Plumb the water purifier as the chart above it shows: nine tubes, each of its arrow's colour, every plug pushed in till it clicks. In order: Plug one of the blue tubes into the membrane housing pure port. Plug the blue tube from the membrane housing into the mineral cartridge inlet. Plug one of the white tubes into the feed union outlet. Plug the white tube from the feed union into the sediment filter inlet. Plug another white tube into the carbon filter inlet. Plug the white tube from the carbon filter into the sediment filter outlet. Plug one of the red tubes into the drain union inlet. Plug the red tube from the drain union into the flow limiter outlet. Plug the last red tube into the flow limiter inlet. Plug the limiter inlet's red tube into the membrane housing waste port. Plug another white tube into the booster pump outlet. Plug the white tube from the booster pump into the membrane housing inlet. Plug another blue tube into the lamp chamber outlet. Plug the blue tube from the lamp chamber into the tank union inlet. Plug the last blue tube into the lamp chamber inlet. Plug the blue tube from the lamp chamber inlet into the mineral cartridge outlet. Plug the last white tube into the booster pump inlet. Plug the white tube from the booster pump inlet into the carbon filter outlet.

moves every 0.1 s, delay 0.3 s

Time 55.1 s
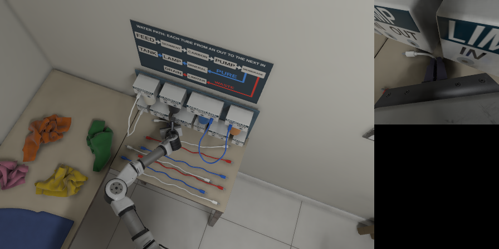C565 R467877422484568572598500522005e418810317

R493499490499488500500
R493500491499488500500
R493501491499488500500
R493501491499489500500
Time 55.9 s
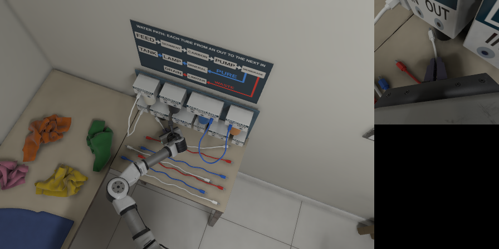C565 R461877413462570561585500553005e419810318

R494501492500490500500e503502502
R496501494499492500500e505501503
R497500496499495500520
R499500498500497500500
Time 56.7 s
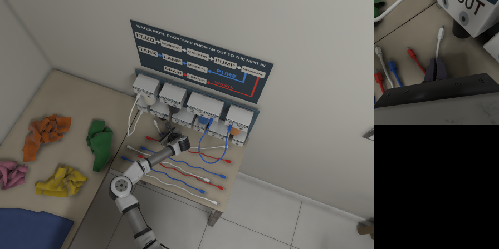C565 R457877408450571549570500571018e423810320

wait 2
R500499500
R500495500
R499490501500501500500
R497484505500504500500
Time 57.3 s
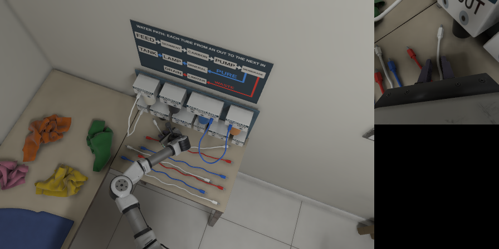C565 R457877408450571549570500571025e423810320

R496481509500506500500
R496484510500506500500
R497490507500504500500
R498496504
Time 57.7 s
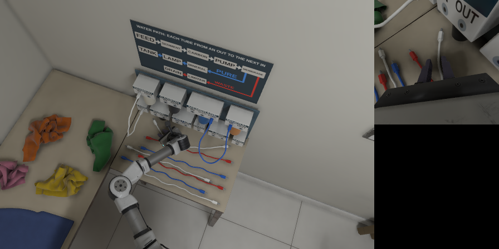C565 R456873409451571551572500570025e422808319

R499499501500501500500
R500500500
hold
hold
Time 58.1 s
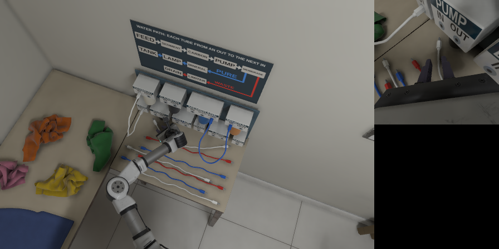C565 R455868412454571553576500565025e420805318

R499502502500502500495
R497504505500504500500
R494507510500508500500
R491510515500511500500
R489513517500513500500
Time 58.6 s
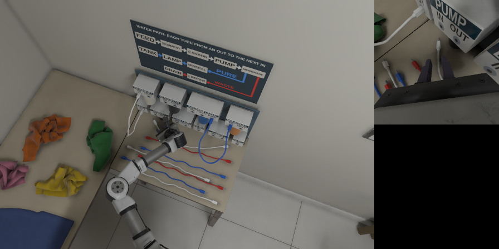C565 R455868412455571554577500564025e420806318

R490515516500512500500
R493514511500508500500
R496513506
hold
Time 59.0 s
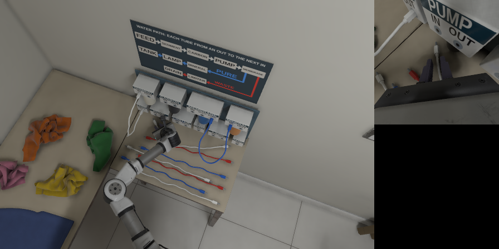C565 R451873419464571561587501550020e416809315

R500502501
R500501500
R500501500500500500481
hold
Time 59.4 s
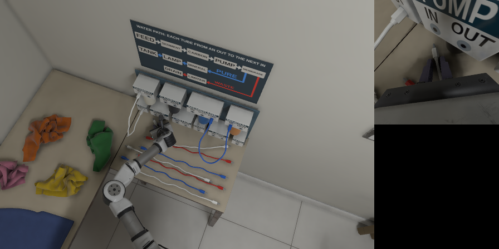C565 R450877421467571563589500546020e416811315

hold
hold
hold
hold
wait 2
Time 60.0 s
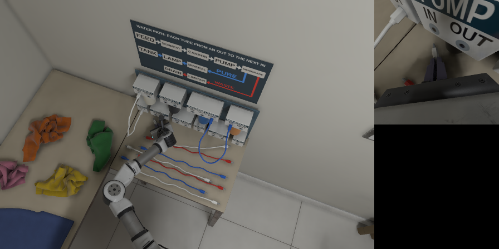C565 R450877421468571563589500546004e416811315

hold
R498498497500501500500
R497493494500503500500
R498482490500506500500
R499472486500509500500
R500463483501513500500
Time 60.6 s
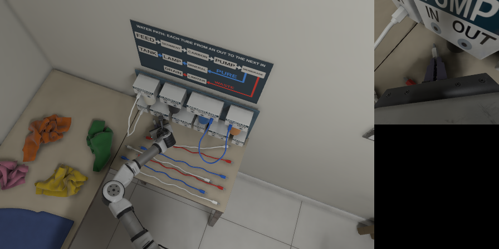C565 R449877420468571563589500545004e415811315

R501456482501516500500e478471472
R503452482501517500500e480467469
R505452482501518500500
R506452482500518500500
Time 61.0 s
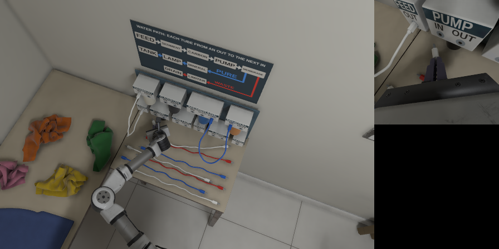C565 R449864414478570568595500530004e408804307

R507452483500518499500e484488472
R509451484501518499500e485498476
R509452487501518500500e489497480
R511452492501518500500
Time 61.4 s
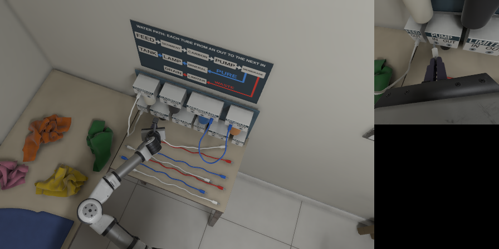C565 R451843406496569572600501505004e400791294

R513453498500517500500
R514463507500515500500
R514474515500512500500
R510487516501508499500
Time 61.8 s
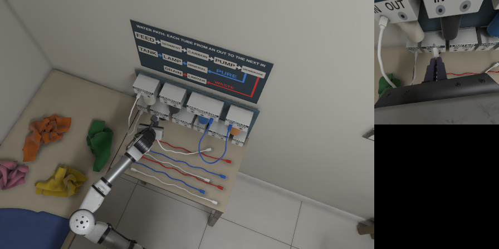C565 R456820401518569571597500476004e396788285

R507495512
R503499507500501500500
hold
hold
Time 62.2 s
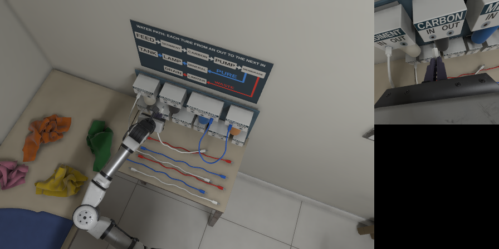C565 R460813406527568568593500464004e398789290

hold
R501500503
R503499507500499501500
R504500509
R503500509
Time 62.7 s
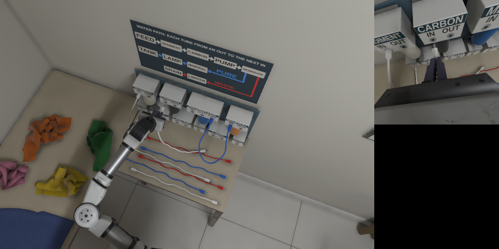C565 R461813408527568568593500463004e399790292

R503500509
R504500509
R504500511
R506500513
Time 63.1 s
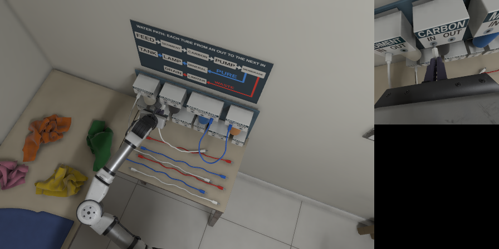C565 R462813411526569568593500464004e401789295

R507500514
R508500516
R507502513
R507502514502500499500
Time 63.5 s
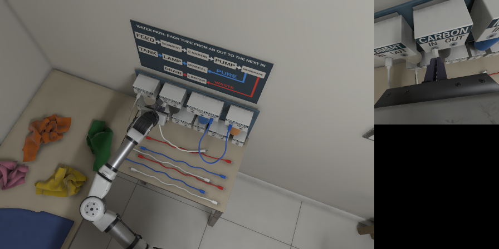C565 R463812415526569567593500464004e405789299

hold
hold
R503502506
R500502499503500499515
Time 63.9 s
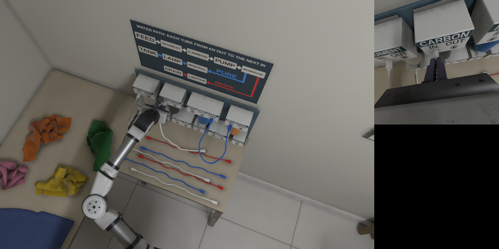C565 R464812416525571566593500465004e406789300

R500502498
hold
hold
R500500499501500499505
